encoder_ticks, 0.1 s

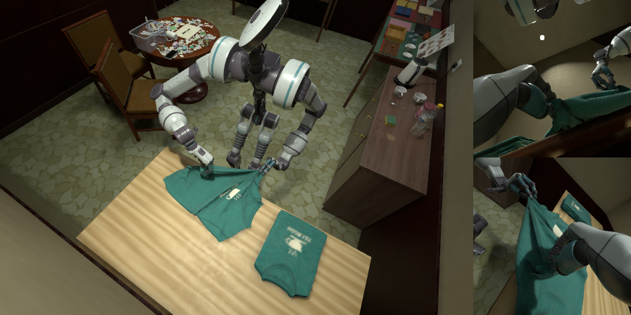R joints 47 50 -49 129 69 -68 -31, 464 -81 904, 10 -1 -99, 1 100 -1, 0, tips 15 58 150, 30 71 156, 5 76 157. L joints -31 15 -2 105 3 72 7, 273 214 833, 97 -26 0, 0 1 -100, 0, tips 14 -48 153, 31 -60 154, 4 -66 155. Torso joints 517. Base. Camera 985 370 2012, -51 -24 -83, -49 87 5
2583,2621,1493,3519,2832,1280,1694,0,15,58,150,30,71,156,5,76,157,1695,2213,2022,3248,2077,2863,2123,0,14,-48,153,31,-60,154,4,-66,155,517,0,0,2048

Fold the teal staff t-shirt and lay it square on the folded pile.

2565,2619,1484,3497,2815,1302,1670,0,26,85,135,29,41,142,7,55,147,1676,2212,2025,3250,2077,2879,2120,0,26,-90,133,28,-39,142,7,-52,147,517,0,0,2048
